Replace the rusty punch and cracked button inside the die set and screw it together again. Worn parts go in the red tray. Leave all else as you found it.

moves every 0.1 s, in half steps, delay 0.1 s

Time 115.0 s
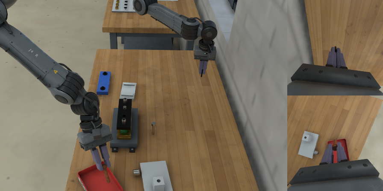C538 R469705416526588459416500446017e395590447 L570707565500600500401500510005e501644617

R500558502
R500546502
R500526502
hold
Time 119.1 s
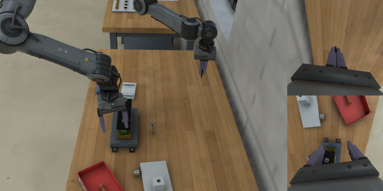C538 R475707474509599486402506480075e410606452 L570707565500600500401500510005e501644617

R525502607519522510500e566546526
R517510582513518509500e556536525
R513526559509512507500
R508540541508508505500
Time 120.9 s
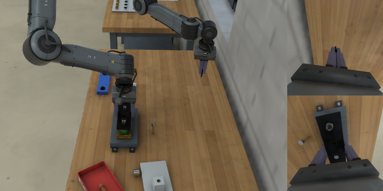C538 R481718499500600500400500499056e422618461 L570707565500600500401500510005e501644617

R500452500
R506436503
R513430511
R533450533e548502504
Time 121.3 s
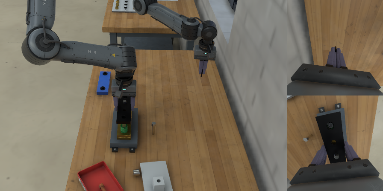C538 R481708500500600500400500499056e422616459 L570707565500600500401500510005e501644617

R555476555e585504512
R568496570e611498520
R574504573e607504536
R572512573e591516554
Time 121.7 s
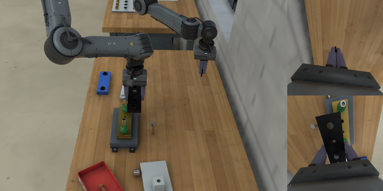C538 R495705514500600500400500499056e444617464 L570707565500600500401500510005e501644617

R568516572e577520561
R559518563e563518558
R548522550e548514550
R533522535e533510539
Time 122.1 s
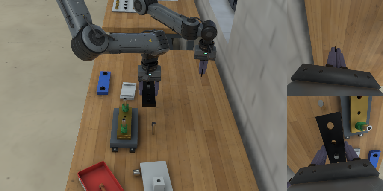C538 R508711528500600500400500499056e459621477 L570707565500600500401500510005e501644617

R524520522e521506530
R519522516
R515524513e506512527
R511528511
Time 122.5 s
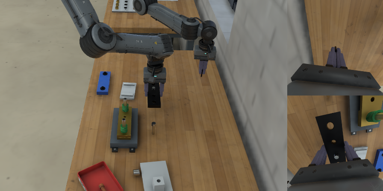C538 R512717532500600500400500499056e462622482 L570707565500600500401500510005e501644617

R507530509
R506532505
R504532502
R500532500
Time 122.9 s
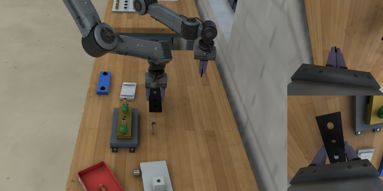C538 R514726534500600500400500499056e462625488 L570707565500600500401500510005e501644617

R500530500
R502530500
R502532500
R500530500
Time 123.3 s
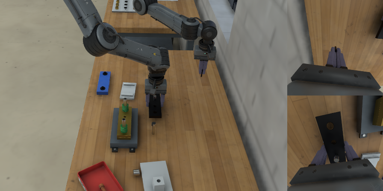C538 R514735534500600500400500499056e463627492 L570707565500600500401500510005e501644617

R500530500500500500519
R502518498
hold
hold
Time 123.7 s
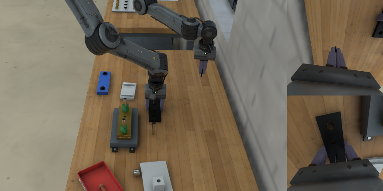C538 R514739534500600500400500499060e464627495 L569707565500600500401500510005e501644617

hold
hold
hold
hold
R498472500
